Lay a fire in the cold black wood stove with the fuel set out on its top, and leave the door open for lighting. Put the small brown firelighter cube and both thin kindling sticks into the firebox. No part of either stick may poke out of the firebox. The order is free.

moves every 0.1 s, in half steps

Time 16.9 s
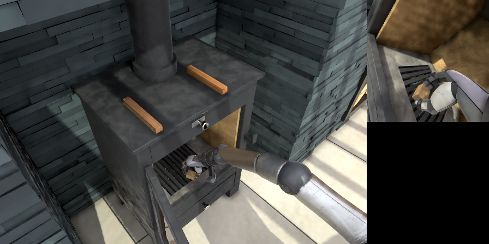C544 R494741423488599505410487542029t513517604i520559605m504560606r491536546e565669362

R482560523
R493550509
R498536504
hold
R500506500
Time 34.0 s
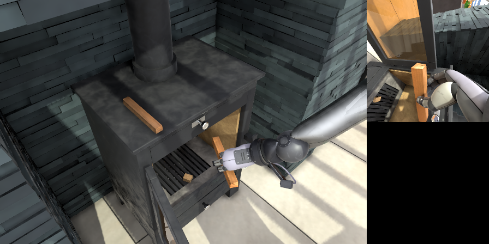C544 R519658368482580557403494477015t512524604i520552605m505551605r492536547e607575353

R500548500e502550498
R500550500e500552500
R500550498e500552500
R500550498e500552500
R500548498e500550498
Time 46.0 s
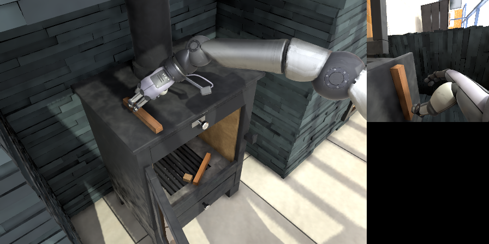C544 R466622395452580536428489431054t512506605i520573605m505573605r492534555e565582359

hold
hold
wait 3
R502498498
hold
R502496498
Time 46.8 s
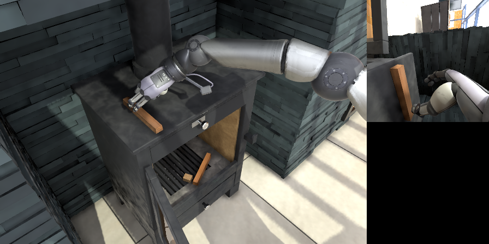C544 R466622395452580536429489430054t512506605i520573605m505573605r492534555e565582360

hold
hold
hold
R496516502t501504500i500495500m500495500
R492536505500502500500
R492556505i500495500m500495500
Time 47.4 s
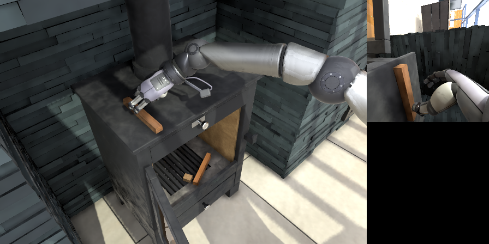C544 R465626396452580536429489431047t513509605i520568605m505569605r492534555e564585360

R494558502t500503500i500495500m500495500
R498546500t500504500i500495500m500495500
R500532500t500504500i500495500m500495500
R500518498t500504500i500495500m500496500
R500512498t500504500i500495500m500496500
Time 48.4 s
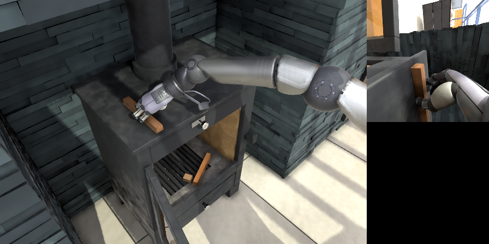C544 R465635396452580536428489431021t513520605i520554606m505556605r492534555e563590361

Rt500506500i500494500m500496500
Rt500500499i499500499m500496500
Rt500500499i499500499m500495500
Rt500508499i499495499m500499500
R502496498t501516497i499492499m500498499r500500499
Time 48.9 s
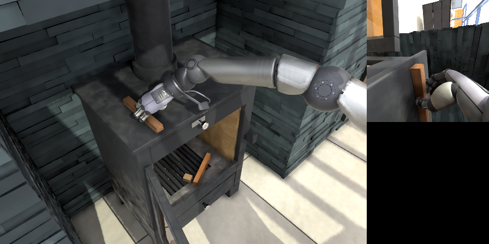C544 R465635396452580536428489431018t513521605i520552606m505552606r492534555e563590361

R502486498t502521494i499490497m500495497r500500497
R500472498t502521493i498488496m499493496
R500450498t502519494m499492496r500500498
R500438498r500500498
R502450498r500500498
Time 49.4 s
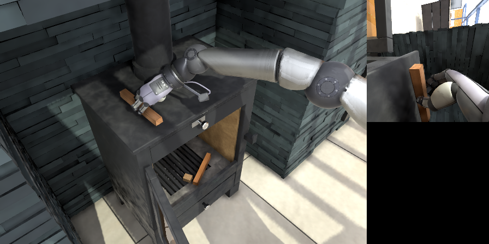C544 R465627396452580536428489431016t512523605i520552606m505553605r492534551e563587360

hold
Rr500500498
hold
hold
R519496489t503519494r500501498
R542496475e551418511
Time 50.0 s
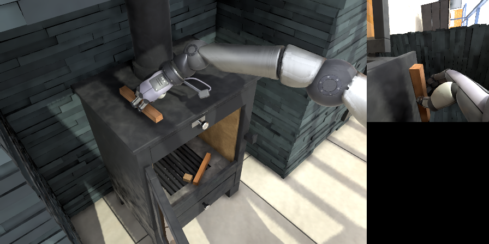C544 R465625396453580536428489431016t512523605i520552606m505553605r492534549e565585360

R567492459502508500500e577390511
R583494448502514500500e590390504
R592496440500522500500m500493497r500501499e596398497
R598496433498526500500
R602498433498532498500
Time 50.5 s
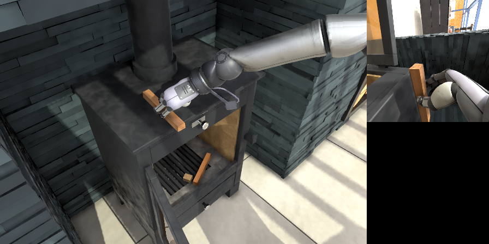C544 R483624385456580542421488440016t513523605i520552606m505552605r492536547e584561361

R602498433500534498500
R602498433500536498500
R600498433500536498500
R598504437500534498500
R592512441500530498500e556470472
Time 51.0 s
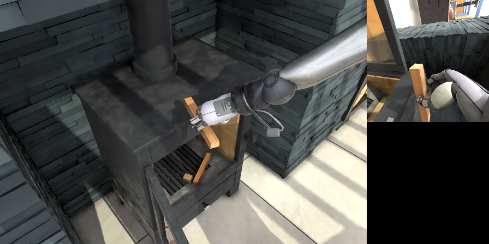C544 R504623373468580551409488461016t513523605i520552606m505552605r492536547e601548354

R571530455500524498500e536492498
R548544469500516498500e513510519
R525538482500510500500i498487495e497514520
R509522491500504500500e497510512
hold
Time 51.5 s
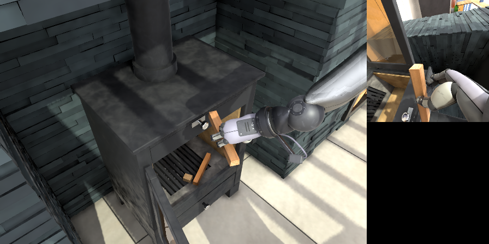C544 R516630365476580555404488475016t512523605i520552606m505552605r492536547e606548356

hold
hold
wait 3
R498500500
hold
hold
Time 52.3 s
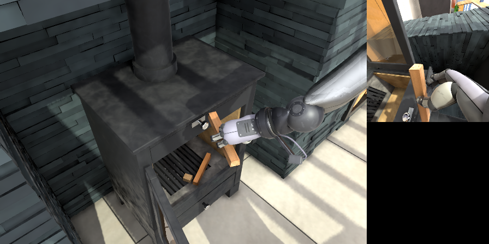C544 R516630365476580555404488475016t512523605i521552606m505552605r492536547e605549356

hold
R500500498
R500504498
R500510498e500508500
R500518498t504519494e500518498
R500526498e500526496
R500534500e502536498
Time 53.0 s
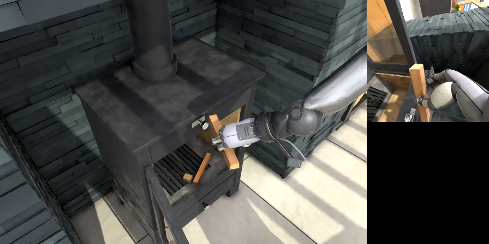C544 R516633365476580555404488475016t513523605i521552606m505552605r492536547e605552356

R500542500e500544498
R500550500e500552502
R500558498e496556506
R498560498e495558508
R498554498e496554504
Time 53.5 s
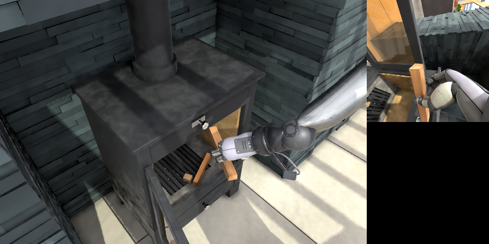C544 R516645365476580555404488475016t513523605i521552606m505552605r492536547e605563357

R500552498e498552502
R500546498e502548500
R500548500e500548500
R500546500e502548498
R500548500e500550498
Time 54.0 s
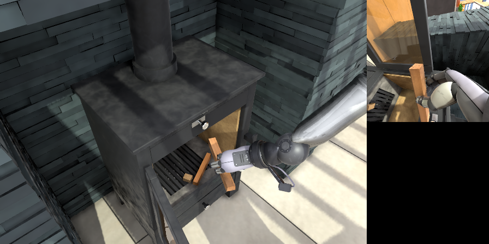C544 R516655365476580555404488475016t513523605i521552606m505552605r492536547e604574357

R500550498i497486495m500494498e500552500
R500550498e500550500
R500550498e498552502
R500548498e500550500
R500548498e500550498
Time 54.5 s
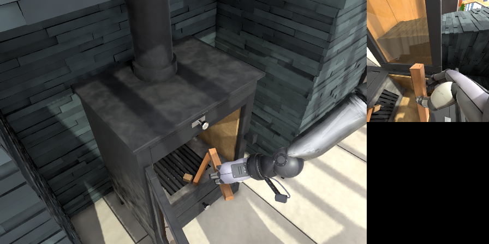C544 R516667365476580555404488475016t513523605i520552606m506552605r492536547e604586357

R500550500e500550500
R500550500e500550500
R500548500e500550500
R500546498e500548498
R500544498e500548498
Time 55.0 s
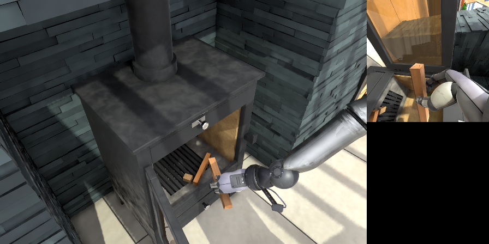C544 R516678365476580555404488475016t513523605i520552606m506552605r492536547e605597357

R498548498e498550500
R498548500e500550500
R500550500e500550500
R500550500e500550500
R500550498e500550500
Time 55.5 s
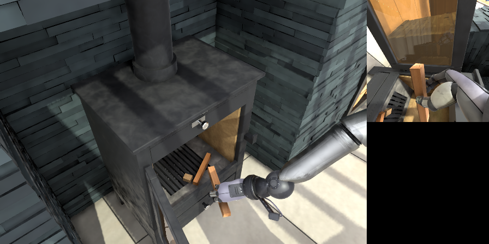C544 R516690365476580555404488475016t513523605i520552606m506552605r492536547e604608357

R500548498e500550500
R500546498e500548498
R500548500e500548500
R500546500e500548498
R500548500e500548498
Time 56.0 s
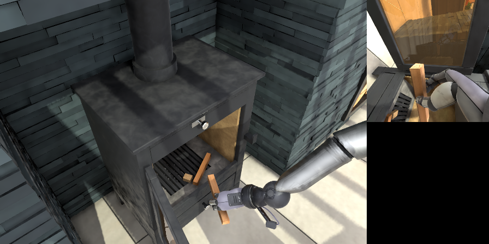C544 R516701365476580555404488475016t513523605i520552606m506552605r492536547e604619357

R500548498t502519495e500550500
R500548498e500550500
R500546498e502548498
R500540500e504544494
R500534500e505538490
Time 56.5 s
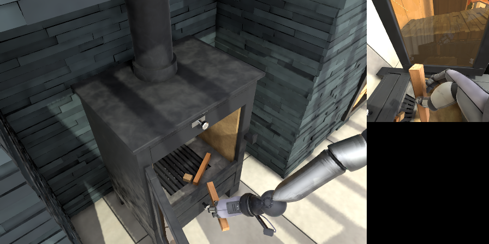C544 R516712365476580555404488476016t513522605i520551606m506552605r492536547e605629357

R500524500e503530492
R500516500e502518496
Re500508500
hold
hold
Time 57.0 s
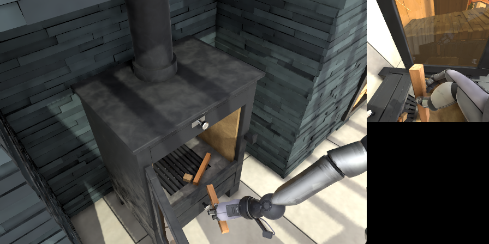C544 R516715365476580555404488475016t513522605i520551606m506552605r492536547e605633356

R498528506500506500500
R497556518500514500500
R483578541500526500500e441554544
R464582561500536500500e420560538
R447570576500542500500e409556518
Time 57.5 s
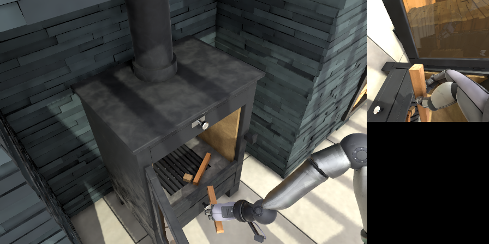C544 R514727372484580558401488489016t513522605i520551606m506552605r492536547e596641362

R436554583500544500500e406550501
R428536587500546500500e405546485
R422524592502546500500e408548478
R416514596502544500500
R411510598500540500500
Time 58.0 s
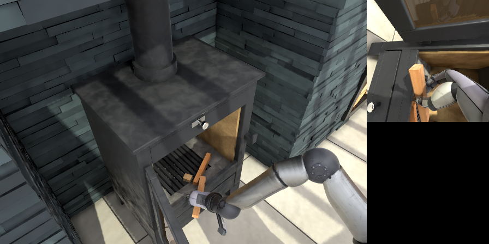C544 R499736392506580560403489523016t513522605i520551606m506552605r492536547e575652360

R407508599500530502500
R406510597500518502500
R418522588502508502500t503520494m499496498
R429534579
R450548556
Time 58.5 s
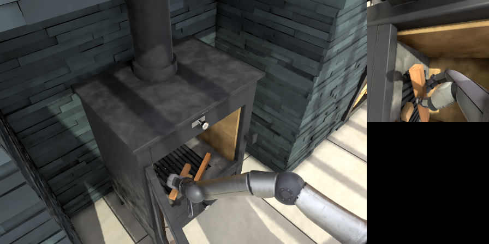C544 R480741412515580558408490538016t513522605i520551606m505552605r492536547e561676358

R472558534
R487554515
R494542506
R498524502
hold
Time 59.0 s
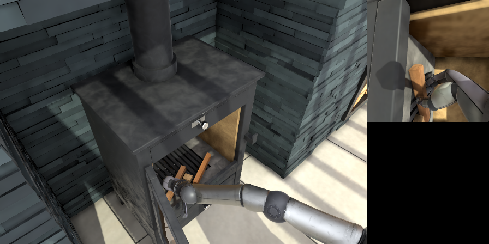C544 R477752417514580558408489537016t513522605i520551606m505552605r492536547e557693356

hold
hold
Rt502513497i499491497m500497499
R500496500t501503500i500498500m500499500
Rt500499500i500501500m500501500
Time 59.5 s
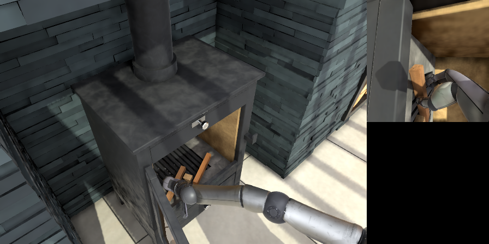C544 R477752417514580559408489537018t512521605i520551606m505552605r492536547e557693355

R500490500t500498500i499502500m500502500
R500472500t500497500i499504500m500504500
R502452496t501496500i500507500m500505500r500500501
R515432481t501490499i500514499m500513500r500499504
R531424460t500484499i500520499m500520500r500498505
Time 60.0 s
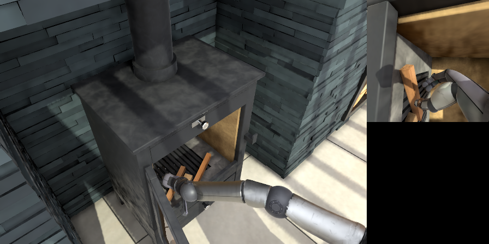C544 R477747416514580559408488537028t513517606i520558606m505557605r492536547e559685357

R550434436500496500500t500478499i500524500m500525500r500498506
R567456419500490500500t500481499i500521499m500523500r500499505
R572474413498478500500t500487498e556386500
R572484415498468498500i500506498e565408508
R569490419498462498500e569430519
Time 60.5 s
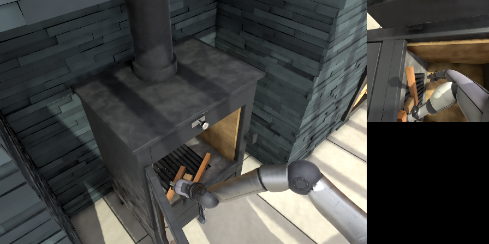C544 R489736402508580560405488529080t512491604i520587605m505589606r492534555e569658358

R563490421498460498500i500501500e572448525
R561486424500460500500e576458527
R559478426500462500500
R548466439500466500500
R535456455498474500500
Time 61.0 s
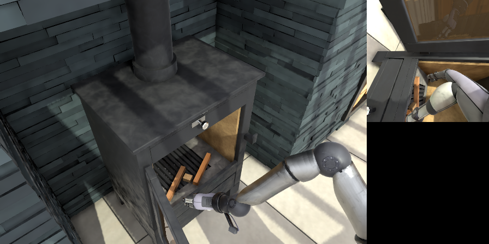C544 R502732385490580560401488500080t512490603i520589604m505590605r492534555e586647363

R518466475
R507482489500494500500
hold
R500498500
hold
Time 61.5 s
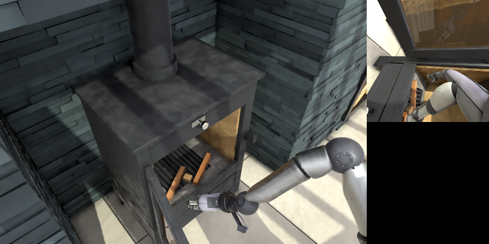C544 R505727380485580558401488491080t512490603i520589604m505590605r492534555e590644362

hold
hold
hold
hold
hold
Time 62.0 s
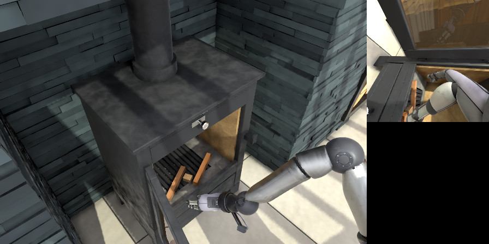C544 R505727380485580558401488491080t512490603i520589604m505590605r492534555e590644362

done
